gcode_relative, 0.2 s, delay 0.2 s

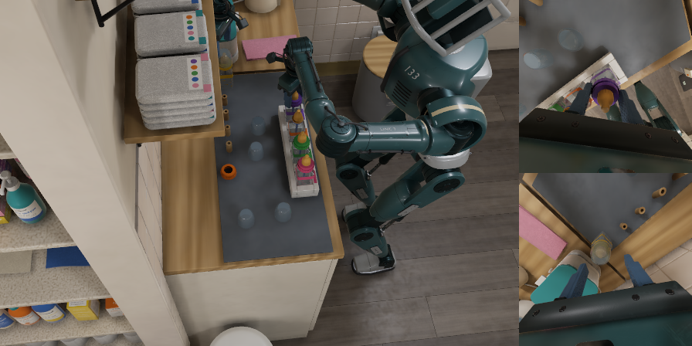R 615 -219 1085, 0 0 -100, 49 87 0, 66. L 407 -50 1012, 0 0 -100, -74 -67 0, 48. Base. Camera 626 984 2290, -6 -52 -85, -100 9 1

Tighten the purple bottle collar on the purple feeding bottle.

T2 G91 G1 X-0.3 Y-0.2 Z0.9 A0.1 B0.3 C-2.1 S62.6
